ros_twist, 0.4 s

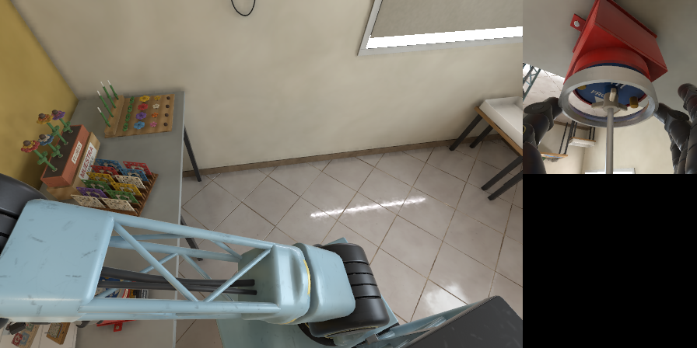R 341 533 160, 15 -51 -85, 96 29 0, 117, tips 0 -73 176, 30 95 176, 0 67 178, -30 95 176. Base. Camera 9 176 919, 56 -23 -80, -38 -93 0

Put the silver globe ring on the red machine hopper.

twist: {linear: {x: 0.003, y: 0.006, z: -0.043}, angular: {x: 0.03, y: 0.00, z: 0.00}}
gripper: {position: 0.102}
thumb: {thumb_x: 0.000, thumb_y: 0.000, thumb_z: 0.000}
index: {index_x: 0.000, index_y: 0.000, index_z: 0.000}
middle: {middle_x: 0.000, middle_y: 0.000, middle_z: 0.000}
ring: {ring_x: 0.000, ring_y: 0.000, ring_z: 0.000}
cmd_vel: {linear: {x: 0.000, y: 0.000}, angular: {z: 0.000}}
